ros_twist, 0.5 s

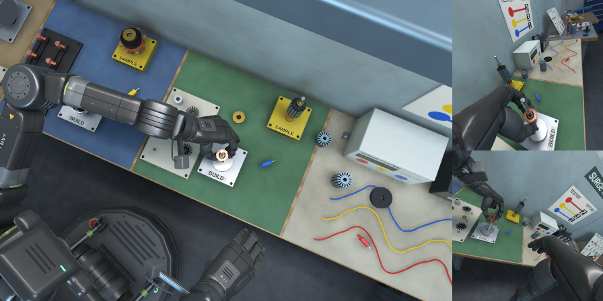R 451 -226 1024, 0 0 -100, 100 0 0, 96, tips 15 -12 123, 21 106 124, 4 106 125, -13 107 122, -28 104 102. L 604 -55 910, -15 -34 -93, -91 42 -1, 22, tips 15 -26 124, 24 -64 126, 6 -64 125, -10 -42 57, -21 -42 52. Camera 518 -158 1800, 11 11 -99, 71 -71 0

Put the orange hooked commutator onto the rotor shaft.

right_twist: {linear: {x: 0.000, y: 0.000, z: 0.000}, angular: {x: 0.00, y: 0.00, z: 0.00}}
right_gripper: {position: 0.096}
right_thumb: {thumb_x: 0.000, thumb_y: 0.000, thumb_z: 0.000}
right_index: {index_x: 0.000, index_y: 0.000, index_z: 0.000}
right_middle: {middle_x: 0.000, middle_y: 0.000, middle_z: 0.000}
right_ring: {ring_x: 0.000, ring_y: 0.000, ring_z: 0.000}
right_little: {little_x: 0.000, little_y: 0.000, little_z: 0.000}
left_twist: {linear: {x: -0.001, y: -0.001, z: -0.119}, angular: {x: 0.00, y: 0.00, z: 0.00}}
left_gripper: {position: 0.007}
left_thumb: {thumb_x: 0.000, thumb_y: 0.000, thumb_z: 0.000}
left_index: {index_x: 0.000, index_y: 0.000, index_z: 0.000}
left_middle: {middle_x: 0.000, middle_y: 0.000, middle_z: 0.000}
left_ring: {ring_x: 0.000, ring_y: 0.000, ring_z: 0.000}
left_little: {little_x: 0.000, little_y: 0.000, little_z: 0.000}
